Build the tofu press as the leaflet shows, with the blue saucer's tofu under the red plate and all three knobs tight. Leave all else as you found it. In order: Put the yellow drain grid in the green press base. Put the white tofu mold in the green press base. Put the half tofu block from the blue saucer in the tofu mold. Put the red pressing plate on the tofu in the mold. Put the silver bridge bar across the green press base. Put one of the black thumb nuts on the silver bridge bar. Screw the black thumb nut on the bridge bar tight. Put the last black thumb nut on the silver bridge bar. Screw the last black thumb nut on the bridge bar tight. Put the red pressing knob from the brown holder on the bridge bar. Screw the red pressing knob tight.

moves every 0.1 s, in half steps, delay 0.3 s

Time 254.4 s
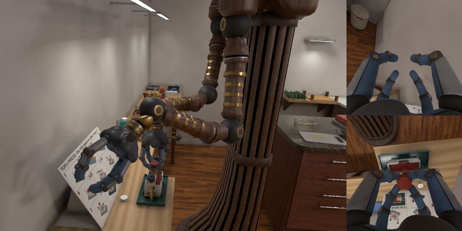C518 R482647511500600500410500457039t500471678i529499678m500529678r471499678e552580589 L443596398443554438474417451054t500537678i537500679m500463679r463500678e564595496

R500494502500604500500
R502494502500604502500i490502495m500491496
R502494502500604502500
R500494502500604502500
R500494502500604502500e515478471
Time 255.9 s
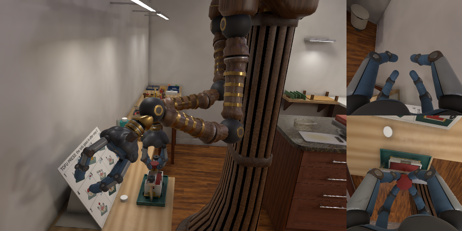C518 R482647511501600500569500573039t500472678i529500678m500530678r470500678e565569574 L443596398443554438474417451054t500537678i537500679m500463679r463500678e564595496

hold
R502496502t500504498i494500497m501494497r506500497
Rt500501500i499500500m500499500r501500500
Rt500499500i501500500m500501500r499500500
R502498504500492500500t500498500i501500500m500501500r498500500
R502498504500456500500t500498500i502500500m500502500r498500500e490502500
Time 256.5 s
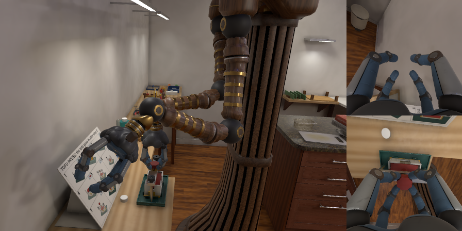C518 R482647511500600500569500573040t500471678i530500678m500531678r470500678e566570574 L443596398443554438474417451054t500537678i537500679m500463679r463500678e564595496

R502498502500418500500t500497500i503500500m500502500r498500500
R504498502500400500500t500495500i505500500m500504500r496500500
R504500504500396500500r496500500
R502500504500396500500t500497500
R504498502500396500500i502500500
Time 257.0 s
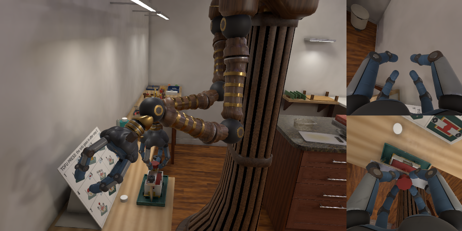C518 R482647511500600500523500597048t500467678i533500678m500534679r466499679e564572576 L443596398443554438474417451054t500537678i537500679m500463679r463500678e564595496

R502498502500396500500m500501500
R502500502498398498500r500501500e479506511
R502500502498398498500
R502498502500396500500
R502498502500396500500
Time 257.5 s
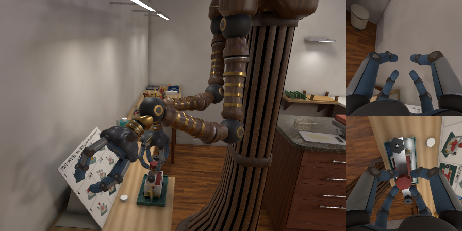C518 R482647511500600500431499573053t500464678i536500678m500536679r463500679e559577583 L443596398443554438474417451054t500537678i537500679m500463679r463500678e564595496

R502498502500398500500t500499500
R502498504500398500500
R504498504500396498500e482502509
R504498502500398498500
R502498500500402500500
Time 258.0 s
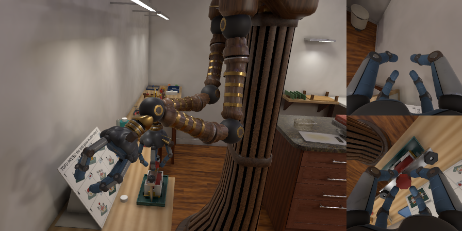C518 R482647511499600501401499483054t500463678i537500678m500537679r463500679e553580588 L443596398443554438474417451054t500537678i537500679m500463679r463500678e564595496

R502498502498402500500
R502498502498402500500
R502498502500402500500e484498503
R502498502500402500500
R504498502500402500500
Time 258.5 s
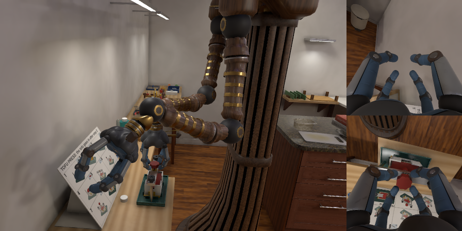C518 R482647511500600500457500410054t500463679i537500678m500537679r463500679e549581592 L443596398443554438474417451054t500537678i537500679m500463679r463500678e564595496

R502498504500402500500
R502498502500402500500
R502500502500402500500
R502498502500402500500e486496503
R502498502500402500500
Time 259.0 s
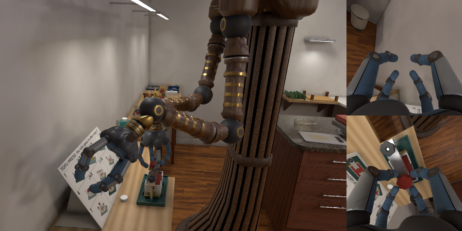C518 R482647511500600500556500417054t500463678i537500678m500537679r463500679e544582595 L443596398443554438474417451054t500537678i537500679m500463679r463500678e564595496

R504498502500420500500
R502498504500460500500
R502496502498490500500
hold
hold
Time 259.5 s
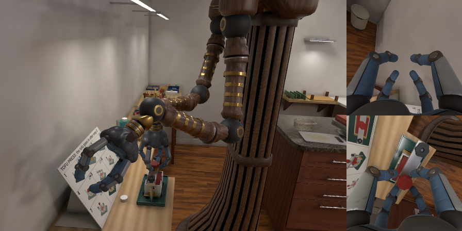C518 R482647511500600501595500468054t500463679i537500678m500537679r463500679e541582597 L443596398444554438474417451054t500537678i537500679m500463679r463500678e564595496

Rt500504500i496500500m500495500r505500500
Rt500510500i491500500m500490500r510500500
Rt500511500i489500500m500489500r511500500
Rt500501499i497500499m500496498r503500498
Rt500501497i495500496m500493495r505500496
Rt500505496i491500494m500489493r510500494
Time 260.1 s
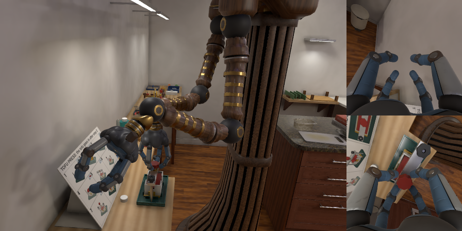C518 R482647511500600500595500468042t500470679i531500679m500531679r469500679e541582598 L443596398443554438474417451054t500537678i537500679m500463679r463500678e564595496

R502498502500518500500i491500496m501490496r509500496
R502496502500558500500
R502496502500588500500m500491496
R502496502500598500500t500504498e515494481
R502496502500600500500
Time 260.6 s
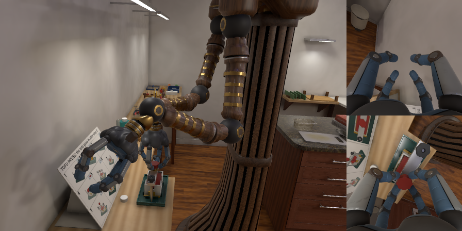C518 R482647511500600500590500457040t500471677i530500677m500530678r471500678e542582597 L443596398444554438474417451054t500537678i537500679m500463679r463500678e564595496

R502496502500600500500i491501496
R502496502500598500500
R502496502500598500500
R502496502502598502500e517490479
R502496502500598500500
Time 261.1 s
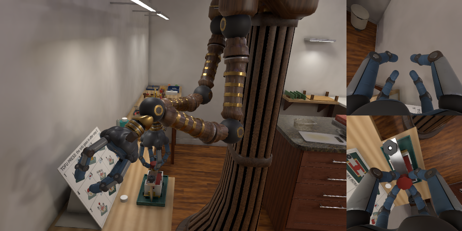C518 R482647511501600500519499402040t500470677i530499678m500530678r471500678e546582594 L443596398443554438474417451054t500537678i537500679m500463679r463500678e564595496

R502496502500600500500
R502496502500600500500
R502496502500598502500
R502496502500600502500e517488477
R502496502500602500500
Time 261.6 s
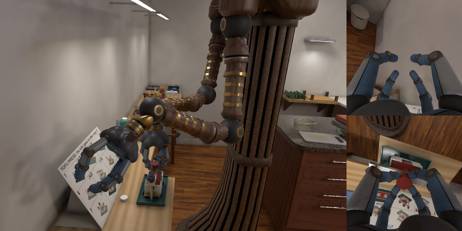C518 R482648511500600500432500427040t500470677i530499678m500529678r471500678e551580590 L443596398444554438474417451054t500537678i537500679m500463679r463500678e564595496

R502496502500604500500
R502494500500604500500
R502494502500604502500
R502494502500602502500e519484473
R502494500500602500500
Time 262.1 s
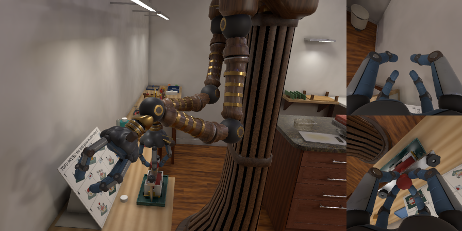C518 R482648511500600500401500515040t500470677i530499678m500529678r471499678e555578586 L443596398444554438474417451054t500537678i537500679m500463679r463500678e564595496

R502494500500604500500
R502494502500604502500t500505498i492502496r509500496
R502494502500604502500m501492497
R500494502500604500500
R500494502500604500500
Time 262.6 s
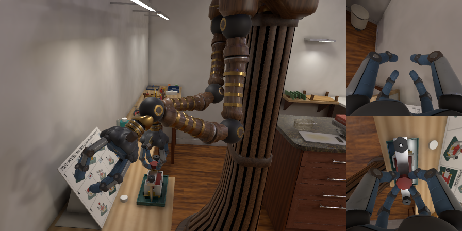C518 R482648511501600500457500590040t500470677i530499677m499529678r470500678e561575580 L443596398444554438474417451054t500537678i537500679m500463679r463500678e564595496

R502494502502604502500i492501497e516474469
R502494502502600502500
R502494502500568500500
R502494502500526500500i492500496m501491496
hold
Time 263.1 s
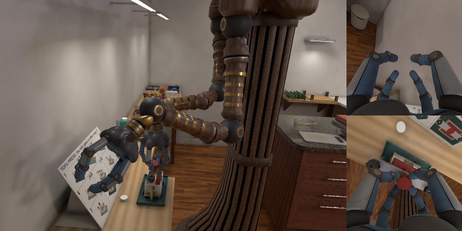C518 R482648511500600500552500585040t500470677i530500678m499530678r470500678e565570574 L443596398444554438474417451054t500537678i537500679m500463679r463500678e564595496

hold
R502496502t500503499i495500498m500495498r505500498
R500498502t500501500i499500500m500499500r501500500
Rt500499500i501500500m500501500r499500500
R502498502500492502500t500498500i502500500m500501500r499500500
R502498502500456502500t500497500i502500500m500502500r498500500
